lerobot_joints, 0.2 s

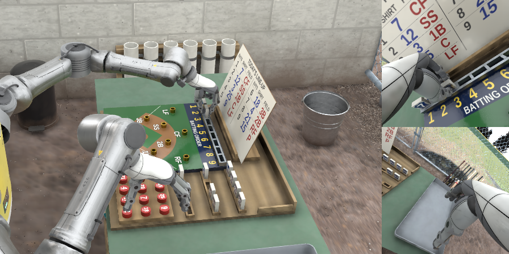R joints 82 88 -35 111 -88 97 -135, 494 -301 1190, 0 0 -100, 100 0 0, 104, tips 9 -10 133, 25 112 135, 7 113 135, -11 113 131. L joints 63 69 -59 82 69 -53 31, 786 458 916, 4 -2 -100, -100 1 -4, 7, tips 17 -38 134, 25 -61 136, 6 -61 135, -11 -47 60. Torso joints 621. Base. Camera 363 -1216 2039, 18 80 -57, 98 -18 5
{"right_j1.pos": 82.1, "right_j2.pos": 87.9, "right_j3.pos": -35.3, "right_j4.pos": 110.8, "right_j5.pos": -88.1, "right_j6.pos": 96.7, "right_j7.pos": -135.4, "right_grip.pos": 100, "right_thumb_x.pos": 8.8, "right_thumb_y.pos": -10.0, "right_thumb_z.pos": 133.1, "right_index_x.pos": 24.9, "right_index_y.pos": 112.2, "right_index_z.pos": 134.9, "right_middle_x.pos": 6.5, "right_middle_y.pos": 112.7, "right_middle_z.pos": 135.3, "right_ring_x.pos": -11.4, "right_ring_y.pos": 113.1, "right_ring_z.pos": 131.4, "left_j1.pos": 62.6, "left_j2.pos": 68.7, "left_j3.pos": -58.7, "left_j4.pos": 81.9, "left_j5.pos": 69.3, "left_j6.pos": -53.2, "left_j7.pos": 31.4, "left_grip.pos": 6, "left_thumb_x.pos": 16.6, "left_thumb_y.pos": -38.4, "left_thumb_z.pos": 133.8, "left_index_x.pos": 25.1, "left_index_y.pos": -61.1, "left_index_z.pos": 135.8, "left_middle_x.pos": 6.4, "left_middle_y.pos": -61.3, "left_middle_z.pos": 135.0, "left_ring_x.pos": -10.7, "left_ring_y.pos": -46.9, "left_ring_z.pos": 60.4, "t1.pos": 620.9, "forward.pos": 0.0, "left.pos": 0.0, "turn_left.pos": 0.0}

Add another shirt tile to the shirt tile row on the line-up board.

{"right_j1.pos": 82.2, "right_j2.pos": 87.8, "right_j3.pos": -35.3, "right_j4.pos": 110.7, "right_j5.pos": -88.1, "right_j6.pos": 96.8, "right_j7.pos": -135.4, "right_grip.pos": 100, "right_thumb_x.pos": 8.8, "right_thumb_y.pos": -9.9, "right_thumb_z.pos": 133.1, "right_index_x.pos": 24.9, "right_index_y.pos": 112.2, "right_index_z.pos": 134.9, "right_middle_x.pos": 6.5, "right_middle_y.pos": 112.7, "right_middle_z.pos": 135.4, "right_ring_x.pos": -11.4, "right_ring_y.pos": 113.0, "right_ring_z.pos": 131.4, "left_j1.pos": 62.6, "left_j2.pos": 68.7, "left_j3.pos": -58.8, "left_j4.pos": 81.8, "left_j5.pos": 69.2, "left_j6.pos": -53.1, "left_j7.pos": 31.3, "left_grip.pos": 0, "left_thumb_x.pos": 16.1, "left_thumb_y.pos": -43.4, "left_thumb_z.pos": 132.8, "left_index_x.pos": 24.6, "left_index_y.pos": -57.6, "left_index_z.pos": 134.8, "left_middle_x.pos": 6.4, "left_middle_y.pos": -58.8, "left_middle_z.pos": 133.9, "left_ring_x.pos": -10.6, "left_ring_y.pos": -46.1, "left_ring_z.pos": 60.7, "t1.pos": 620.8, "forward.pos": 0.0, "left.pos": 0.0, "turn_left.pos": 0.0}
